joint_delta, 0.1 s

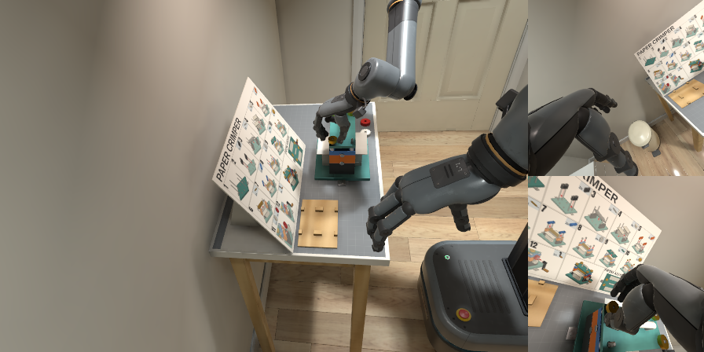R joints 78 40 -95 104 44 -81 119, 590 -40 950, 1 0 -100, 89 -45 1, 30, tips 17 23 123, 26 70 124, 6 70 125, -13 40 66. L joints -26 88 38 105 -92 67 -172, 478 427 1159, 0 0 -100, -100 -1 0, 96, tips 17 13 122, 29 -106 123, 6 -107 125, -18 -107 121. Torso joints 728. Base. Camera 604 778 1609, 17 -70 -69, -99 -10 -14

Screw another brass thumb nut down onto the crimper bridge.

R504584466549438695312501t500500500i500500500m500500500r500500500 L500500501501499500501500
